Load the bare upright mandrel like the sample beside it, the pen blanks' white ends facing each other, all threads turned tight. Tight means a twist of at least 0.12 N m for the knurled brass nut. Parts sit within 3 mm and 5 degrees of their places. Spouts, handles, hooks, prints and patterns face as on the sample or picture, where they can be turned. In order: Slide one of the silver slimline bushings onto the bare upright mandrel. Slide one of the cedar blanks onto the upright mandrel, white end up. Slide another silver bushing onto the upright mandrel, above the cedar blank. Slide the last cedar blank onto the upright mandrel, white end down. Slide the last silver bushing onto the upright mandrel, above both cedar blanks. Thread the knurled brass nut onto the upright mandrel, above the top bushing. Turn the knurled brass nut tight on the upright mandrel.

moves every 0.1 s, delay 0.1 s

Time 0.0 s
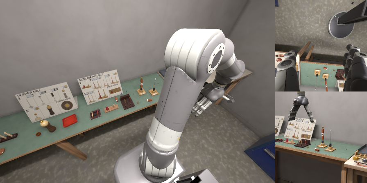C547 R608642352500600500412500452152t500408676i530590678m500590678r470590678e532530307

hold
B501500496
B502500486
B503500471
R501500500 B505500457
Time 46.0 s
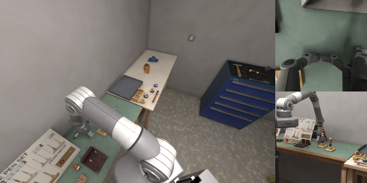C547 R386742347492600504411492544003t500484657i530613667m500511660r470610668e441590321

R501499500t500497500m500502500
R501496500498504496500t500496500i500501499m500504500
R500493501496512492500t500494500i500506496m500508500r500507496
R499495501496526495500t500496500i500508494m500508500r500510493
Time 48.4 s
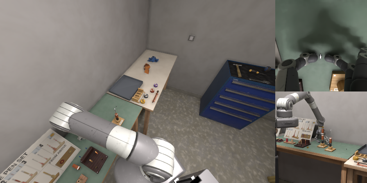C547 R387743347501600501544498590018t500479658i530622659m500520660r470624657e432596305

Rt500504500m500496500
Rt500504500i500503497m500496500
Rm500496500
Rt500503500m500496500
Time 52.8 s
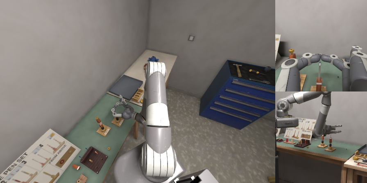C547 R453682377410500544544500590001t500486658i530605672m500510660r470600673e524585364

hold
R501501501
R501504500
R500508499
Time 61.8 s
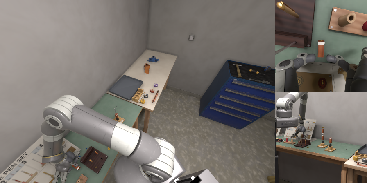C547 R382736285499600495467495406030t500472658i530625657m500525660r470625657e435583302

hold
R500506499m500499500
R500512499500501500500t500502499i500497502m500496499r500497502
R501514499t500501500i500501500m500499500r500499500
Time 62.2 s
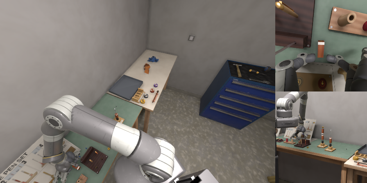C547 R382737284498600495466495406030t500472658i530625657m500525660r470625657e434585302

R500513500t500502499i500499501m500497499r500498501
R500509501t500501500i500502499m500501500r500502498
R500504501r500502499
R500501500
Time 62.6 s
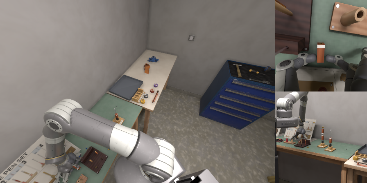C547 R382742284498600495466495406026t500474658i530625657m500523660r470623658e433589302

hold
hold
Rt500504500m500496500
Rt500505500
Rm500495500
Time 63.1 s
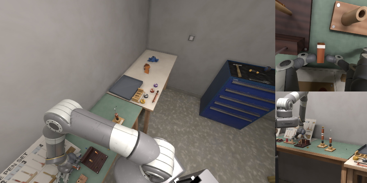C547 R382742284498600495466495406024t500475658i530625657m500523660r470625657e433589302

Rt500504500m500495500
Rt500503500m500495500
Rt500498500m500499500
Rt500500499i500498501m500497498r500498502
Rt500503498i500495505m500493496r500494505
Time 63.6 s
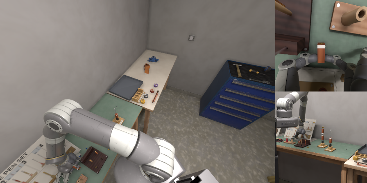C547 R382742284498600495466495406018t500478658i530625657m500519660r470625657e433589302

R500499501t500505497i500493506m500492495r500493506
R500492501i500492506m500493497r500492506
R500483501500500501500t500506498i500492506m500492497r500492506
R500471505500500502500i500492506r500492506
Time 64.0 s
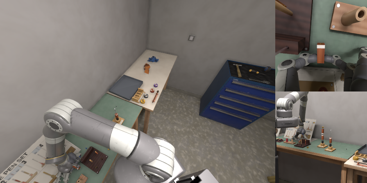C547 R382740285498600495466495406015t500478657i530616664m500517659r470617663e434585302

R501462510500500504500i500492505r500492505
R500457517500500507500i500492505r500492505
R500457524500500510500i500492505m500491496r500492505
R500460530500500513500i500492505r500492505
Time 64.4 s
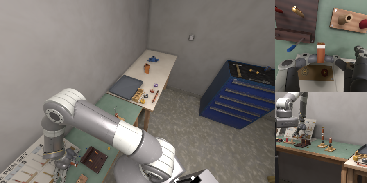C547 R382723290489599495466492406015t500479657i530607670m500517659r470607670e444569306

R501465534500500514500i500492505r500492505
R502469536500500515500
R503473538501500516500
R505475540502501516500
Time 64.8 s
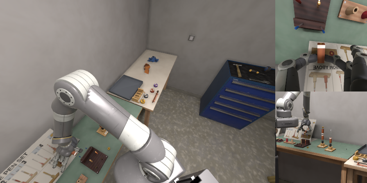C547 R382708305467594496469485406015t500479657i530599675m500517659r470599675e458557312

R507477539502501516500
R509479541503500515500
R510480542504500515500
R512480542504501515500
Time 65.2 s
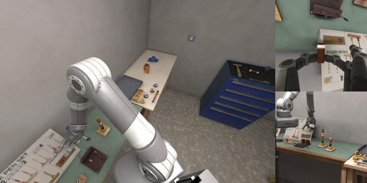C547 R385697324446584500472482406015t500479657i530598675m500517659r470599675e467551316

R514481541505501515500
R517481541506501515500
R519482541507501514500
R522482540507501513500
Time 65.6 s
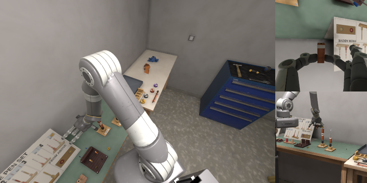C547 R391688342429570507475484405015t500479657i530598675m500517659r470599675e475549321

R525483539508501513500
R528483537508502513500
R530484535508502512500
R533485532509502512500
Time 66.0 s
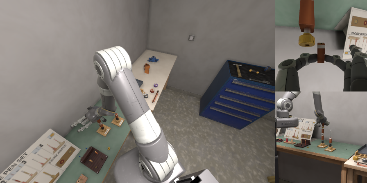C547 R403680359417554516475490404015t500479657i530598675m500517659r470599675e484549328

R536486530509503512500
R539487526508503513500
R541489523508504513500
R543491519508505513500
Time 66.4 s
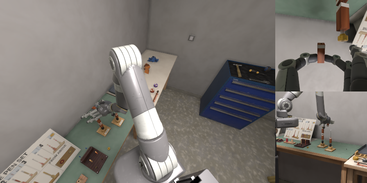C547 R419673371410536526472498404015t500479657i530598675m500517659r470599675e494553339

R544493515507505514500
R545496510506506514500
R544499507505507514500
R537502503504507512500
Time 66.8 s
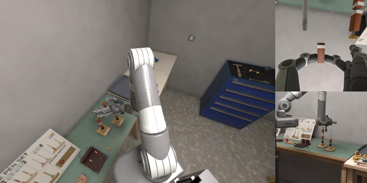C547 R439670377408515536463501407015t500479657i530598675m500517659r470599675e510563351

R528504500503505510500
R519506498502503507500
R512507499501502505500
R506505499
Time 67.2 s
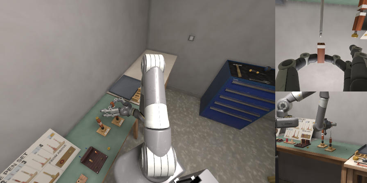C547 R450671377410501543457500410015t500479657i530598675m500517659r470599675e521573359

R501502500501501501500
hold
R499500500500500500500
R500500500
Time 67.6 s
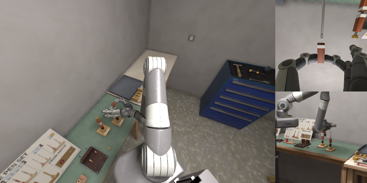C547 R451672377410500544456500410015t500479657i530598675m500517659r470599675e522575360

R500504500498498501500
R500507501497496502500
R500507501
R501506501
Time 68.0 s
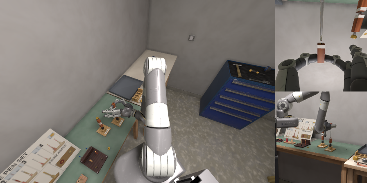C547 R451674378409499541459497409015t500479657i530598675m500517659r470599675e522577361

R500505499500499500500
R500504499
R500505500
R500505501
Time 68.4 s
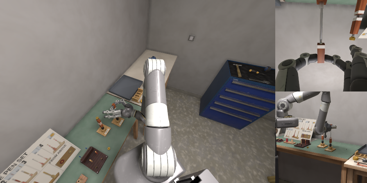C547 R451676377408499540460497408015t500479657i530598675m500517659r470599675e522579362

R500503500
hold
hold
hold
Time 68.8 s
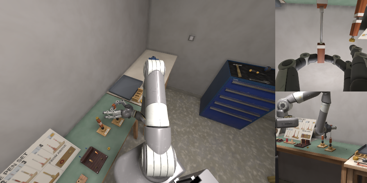C547 R451677377408499540460497408015t500479657i530598675m500517659r470599675e522580362

R500509500500501500500
R500520500
R500533500
R500539500
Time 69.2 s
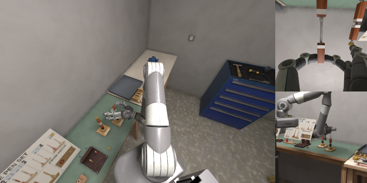C547 R451686378409499541459497409015t500479657i530598675m500517659r470599675e522589366

R500530500
R500516500
R500507500
R500504500
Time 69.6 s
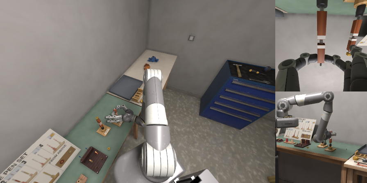C547 R451695378409499541459497409015t500479657i530598675m500517659r470599675e522599369

hold
hold
Rt500504498m500494497
Rt500501499m500498499
Rt500499500m500501500
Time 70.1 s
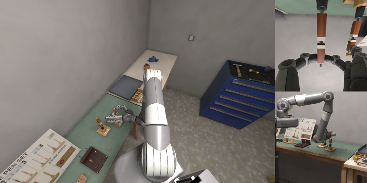C547 R451695378409499541459497409015t500479657i530598675m500518659r470599675e522599369

Rt500498500m500502500
Rt500496500m500503500
Rt500495500m500504500
Rt500495500i500513492m500505500r500513492
Rt500497500i500519488r500519488
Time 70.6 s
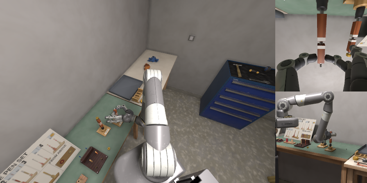C547 R451695378409499541459497409023t500475657i530598675m500521660r470599675e522599369

Ri500519487r500519487
Ri500513490r500513491
Ri500509492r500509493
Ri500507494r500507494
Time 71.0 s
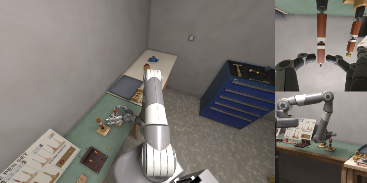C547 R451695378409499541459497409028t500473657i530618662m500524660r470619662e522599369

hold
Rr500502498
Ri500501499r500503497
R501500499
R506496497
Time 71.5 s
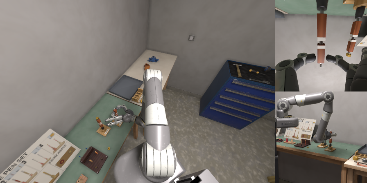C547 R451695377409499541459497409029t500472657i530624657m500524660r470622659e522599369

R511490495
R515478494r500504496
R513467496499500499500
R502462504498500496500
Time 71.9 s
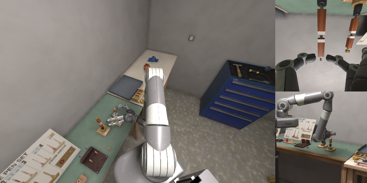C547 R456688375409499541459497409029t500472657i530624657m500524660r470622659e525589366

R489461512497501493500
R480465517497502490500
R476471520497502487500
R476477522498503485500
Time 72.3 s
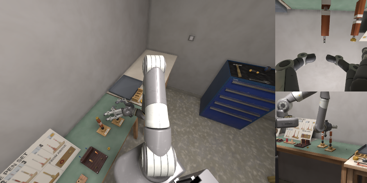C547 R451673381410513542457498410029t500472657i530624657m500524660r470622659e514562351

R476481522499504484500
R479485521499505483500
R482489519499505482500
R485494518499505482500
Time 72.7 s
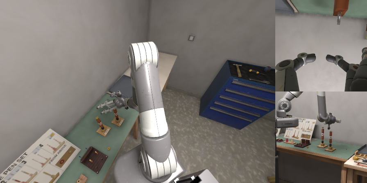C547 R441666391419535547453507412029t500472657i530624657m500524660r470622659e502545332

R487497518499506482500
R488499517499507482500
R490501515498507482500
R492504515497507482500
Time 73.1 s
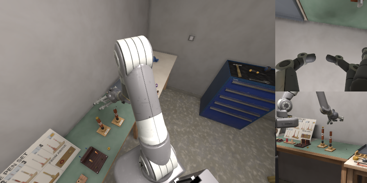C547 R436665399437557553449520417029t500472657i530624657m500524660r470622659e495538319

R494506516497507482500
R495510515496507482500
R497513515495507483500
R498515515493507484500
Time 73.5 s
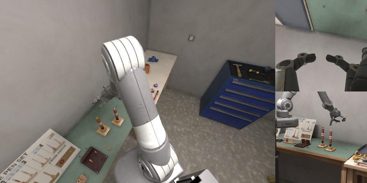C547 R434668405456572554448528420029t500472657i530624657m500524660r470622659e488539316

R501518515491506484500
R503522516490505485500
R505525516489505486500
R506529514487503488500
